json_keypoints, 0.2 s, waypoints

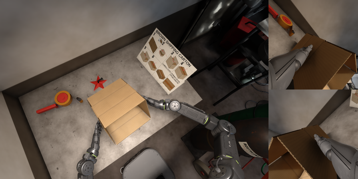R 522 -187 981, 11 99 -4, 91 -12 -39, 25, tips 46 87 62, 22 120 82, 4 131 84, -15 121 82, -33 103 72. L 526 52 980, -8 -100 2, -92 8 39, 25, tips 47 -87 63, 23 -120 81, 4 -130 85, -15 -121 82, -33 -103 71. Base. Camera 435 21 1821, 22 -27 -94, -60 -79 8
{"right": {"points": [509.1, -306.2, 985.7, 501.7, -184.4, 989.5, 543.1, -189.8, 971.7], "thumb": [46.3, 87.4, 61.9], "index": [22.3, 120.2, 81.6], "middle": [3.8, 130.5, 83.6], "ring": [-14.6, 121.5, 82.0], "little": [-33.4, 102.8, 71.5]}, "left": {"points": [536.1, 171.8, 978.5, 505.8, 54.1, 989.2, 547.1, 50.4, 971.5], "thumb": [46.7, -87.2, 62.6], "index": [22.7, -120.3, 81.3], "middle": [3.5, -129.6, 84.9], "ring": [-14.7, -121.4, 82.0], "little": [-33.3, -103.5, 71.3]}, "base": [0.0, 0.0, 0.000]}

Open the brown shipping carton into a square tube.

{"right": {"points": [511.3, -301.6, 985.0, 507.6, -180.7, 987.2, 535.5, -183.5, 975.3], "index": [22.4, 117.5, 84.8], "middle": [3.9, 121.5, 93.5], "ring": [-14.1, 119.9, 84.2]}, "left": {"points": [537.8, 167.7, 978.1, 511.3, 50.0, 987.0, 538.8, 46.8, 975.3], "thumb": [47.0, -87.7, 62.9], "index": [22.6, -119.9, 81.8], "middle": [4.6, -117.1, 96.6], "ring": [-14.8, -122.0, 81.1]}, "base": [3.2, -1.8, -0.018]}
